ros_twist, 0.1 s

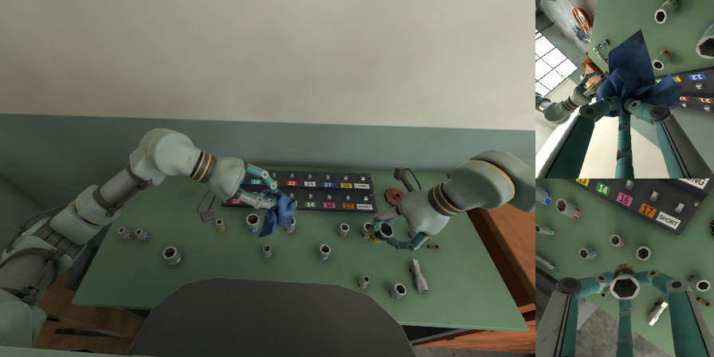R 391 -262 119, 9 31 -95, -4 -95 -31, 35, tips 0 -25 145, 22 13 145, -22 13 145. L 418 17 191, 1 -82 -58, 19 57 -80, 4, tips 0 7 147, 9 -6 148, -10 -6 148. Base. Camera 102 3 645, 63 4 -77, 6 -100 0

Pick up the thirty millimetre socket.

right_twist: {linear: {x: 0.040, y: 0.261, z: 0.056}, angular: {x: 0.34, y: -0.23, z: 0.73}}
right_gripper: {position: 0.020}
right_thumb: {thumb_x: 0.000, thumb_y: 0.000, thumb_z: 0.000}
right_index: {index_x: 0.000, index_y: 0.000, index_z: 0.000}
right_middle: {middle_x: 0.000, middle_y: 0.000, middle_z: 0.000}
left_twist: {linear: {x: 0.002, y: 0.003, z: -0.001}, angular: {x: 0.00, y: 0.00, z: 0.00}}
left_gripper: {position: 0.000}
left_thumb: {thumb_x: 0.000, thumb_y: 0.000, thumb_z: 0.000}
left_index: {index_x: 0.000, index_y: 0.000, index_z: 0.000}
left_middle: {middle_x: 0.000, middle_y: 0.000, middle_z: 0.000}
cmd_vel: {linear: {x: 0.000, y: 0.000}, angular: {z: 0.00}}
